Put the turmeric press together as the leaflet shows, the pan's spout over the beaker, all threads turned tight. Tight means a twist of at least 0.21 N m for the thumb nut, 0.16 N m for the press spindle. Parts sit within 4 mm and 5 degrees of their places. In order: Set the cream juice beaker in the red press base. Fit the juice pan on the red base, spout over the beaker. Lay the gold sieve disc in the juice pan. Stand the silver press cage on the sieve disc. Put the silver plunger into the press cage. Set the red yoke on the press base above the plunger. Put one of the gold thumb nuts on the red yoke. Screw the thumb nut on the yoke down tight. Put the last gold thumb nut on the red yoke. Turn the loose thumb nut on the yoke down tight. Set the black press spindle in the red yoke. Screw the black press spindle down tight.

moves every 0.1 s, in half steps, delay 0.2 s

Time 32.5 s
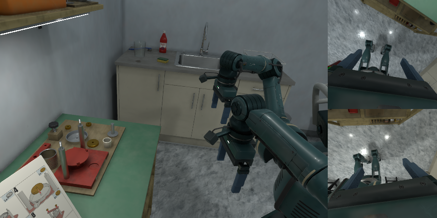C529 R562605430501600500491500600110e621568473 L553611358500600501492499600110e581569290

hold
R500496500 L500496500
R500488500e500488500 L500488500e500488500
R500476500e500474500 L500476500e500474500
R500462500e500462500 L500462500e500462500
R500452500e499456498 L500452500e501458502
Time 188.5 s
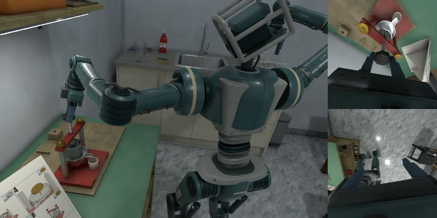C529 R636562519500600499597500524110e687526468 L417617425473596489540500408042e474569370

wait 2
L500500500
hold
L500502500
L500506500
L500512500
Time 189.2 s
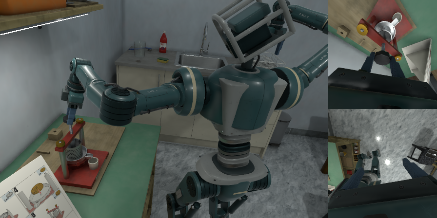C529 R636562519500600499597500524110e687526468 L417619425473596489540500408042e474569370

L500516500
L500518500
L500514500
L502510500
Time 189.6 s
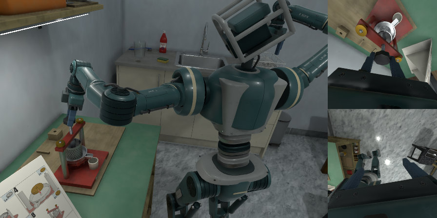C529 R636562519500600499597500524110e687526468 L417621425473596489540500408042e474569370

hold
hold
L500506500500500500510
hold
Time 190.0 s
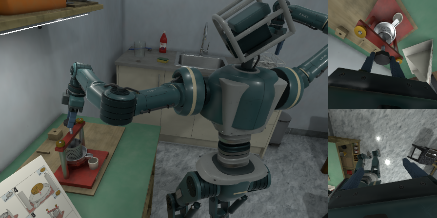C529 R636563519500600499597500524110e687526468 L417623425473596489540500408042e474569370

L500504500500500500500
hold
L500498500500500498500
L500500500504500490500
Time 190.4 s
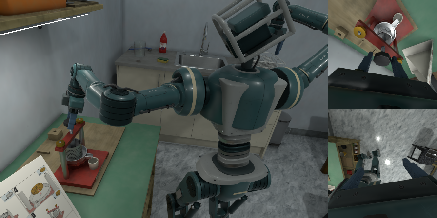C529 R636562519500600499597500524110e687526468 L417624425473596489540500408052e474569370

L500502500510500480500e492514504
L500502500512498476500
L500500500512498476500
L500500502510500476500
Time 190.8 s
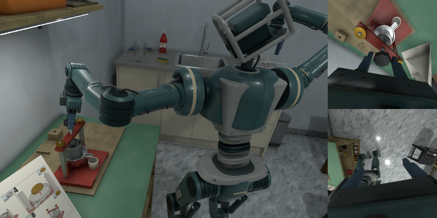C529 R636563519500600499597500524110e687526468 L417624425483598493540500408052e473570371

L500500502510494478500
L502502500508460486500
L500500500504422494500e498498502
L500500500500402498500
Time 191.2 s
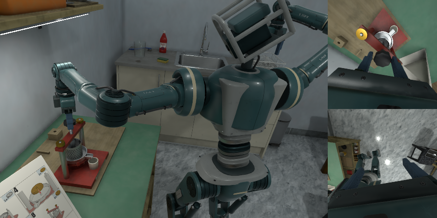C529 R636562519500600499597500524110e687526468 L417624426499600500544501410052e471572373

L500500500500400500500e500496500
L500500500498400502500
L500500500500406500500
L500500500500438500500
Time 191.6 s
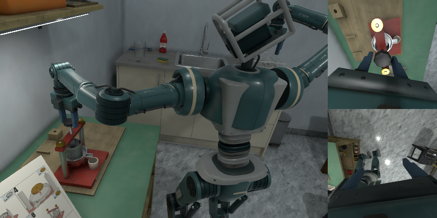C529 R636562519500600499597500524110e687526468 L417624426501600501587500451052e470571373

hold
hold
L500500500500500500480
hold
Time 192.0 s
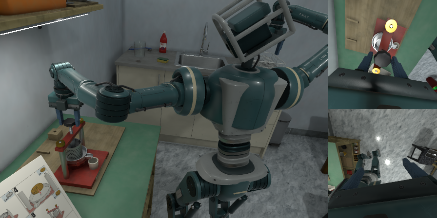C529 R636563519500600499597500524110e687526468 L417624426500600500600500495052e470569373

hold
hold
L500500500500508500500e498510500
L500500500500548500500e500512498
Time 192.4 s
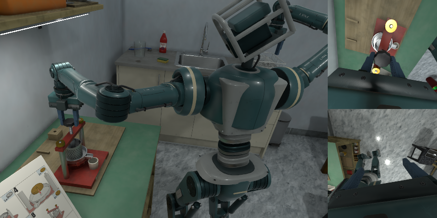C529 R636562519500600499597500524110e687526468 L417624426500600500600500495042e471569373

L500500500500590500500
L500500500500612500500e498508500
L500500500500614500500
L500500500500616500500e498512500
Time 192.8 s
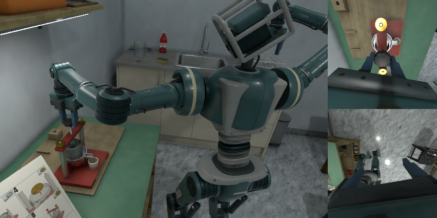C529 R636562519500600499597500524110e687526468 L417624425500600500589500454042e470570373

L500500500500616500500
L500500500500616500500e498510500
L500498500500616500500
L500498500500616500500e498512500
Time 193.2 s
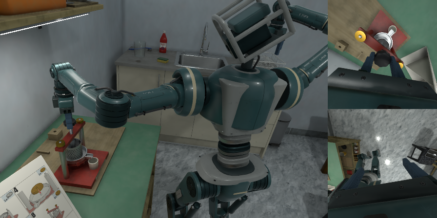C529 R636562519500600499597500524110e687526468 L417624425500600500525500403042e470573373

L500498500500616498500
L500498500500616498500
L500498500500614500500e500504500
L500498500500614500500
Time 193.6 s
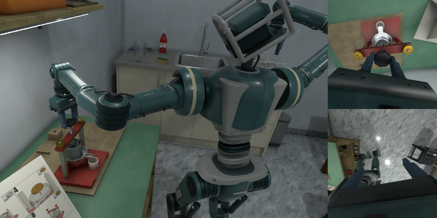C529 R636562519500600499597500524110e687526468 L417624426500600500444500417042e470574373

L500498500500616500500e496512502
L500498500500616500500
L500496500500616500500
L500496500500616500500e498504502
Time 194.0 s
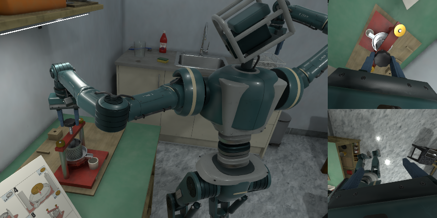C529 R635562519500600499597500524110e687526468 L417624426500600501401500485042e470576373

L500496500498616500500
L500496500498616500500e496510502
L500496500500616500500
L500496500500616500500
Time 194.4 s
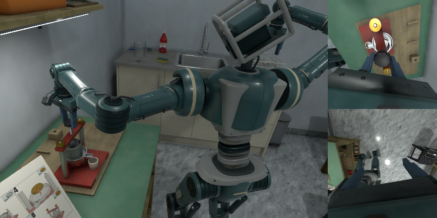C529 R635562519500600499597500524110e686527468 L417624426500600501423500564042e470577373

L500496500498616500500e498504502
L500496500498616500500
L498494500500608500500e498504502
L500494500498570500500
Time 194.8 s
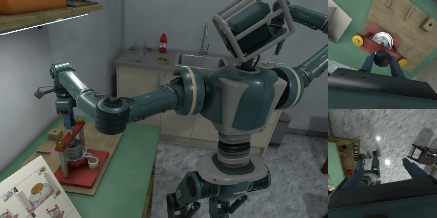C529 R636563519500600499597500524110e687526468 L417624425500600501496499600042e470578373

L500494500498528500500
hold
hold
L500494500498500500510
